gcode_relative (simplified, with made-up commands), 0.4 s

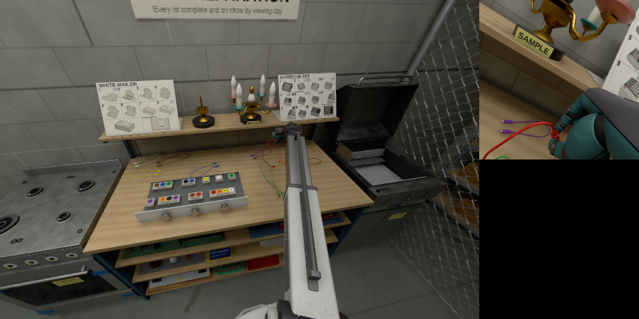R 896 -285 248, 28 10 -96, 95 -20 25, 0, tips 13 39 122, 16 63 122, 6 34 78, -8 30 70, -17 31 63. Base. Camera 39 150 825, 77 -18 -61, -23 -97 0

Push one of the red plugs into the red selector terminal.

G91 G1 X0.0 Y-0.4 Z41.5 A11.0 B3.5 C-12.8 S0.2
